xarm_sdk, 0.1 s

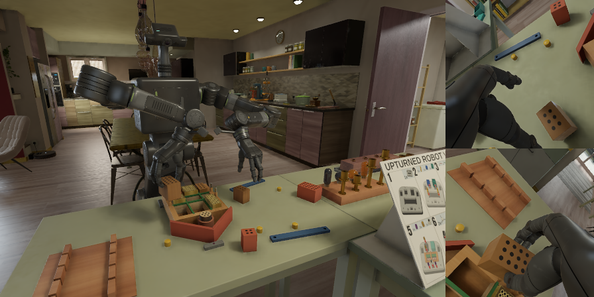R 417 -135 156, -1 -1 -100, 11 -99 1, 41, tips 15 18 124, 24 74 125, 7 74 126, -10 43 55, -22 42 50. L 418 184 119, -1 1 -100, -100 -4 1, 96, tips 15 10 123, 24 -102 126, 6 -104 126, -10 -40 66, -21 -39 60. Base. Camera 1147 -336 462, -84 47 -26, 49 87 -1
right.set_servo_cartesian([417.0, -134.9, 155.8, 179.6, 0.4, 6.6])
right.set_gripper_position(361)
right.move_thumb(15.2, 18.2, 124.4)
right.move_index(23.9, 73.9, 125.5)
right.move_middle(6.5, 74.1, 125.7)
right.move_ring(-10.0, 43.3, 55.4)
right.move_little(-21.9, 41.6, 50.4)
left.set_servo_cartesian([418.4, 183.6, 118.5, 179.7, 0.4, -87.8])
left.set_gripper_position(850)
left.move_thumb(14.9, 10.2, 123.4)
left.move_index(23.8, -102.2, 125.5)
left.move_middle(6.3, -104.1, 125.6)
left.move_ring(-10.0, -40.3, 66.1)
left.move_little(-21.0, -38.9, 59.6)
base.move(0.0, 0.0, 0.0)

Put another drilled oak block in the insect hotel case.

right.set_servo_cartesian([431.5, -101.7, 138.0, 180.0, 0.5, -3.4])
right.set_gripper_position(228)
right.move_thumb(16.4, 31.6, 122.2)
right.move_index(23.2, 67.9, 124.5)
right.move_middle(6.3, 67.1, 124.0)
right.move_ring(-10.2, 43.5, 55.2)
right.move_little(-21.2, 40.8, 51.0)
left.set_servo_cartesian([441.9, 235.2, 118.1, 180.1, 0.2, -85.8])
left.move_thumb(14.8, 10.1, 123.5)
left.move_index(23.8, -104.1, 125.5)
left.move_middle(6.3, -104.3, 125.5)
left.move_ring(-10.0, -40.4, 66.1)
left.move_little(-20.7, -38.8, 59.6)
base.move(0.0, 0.1, 0.0)
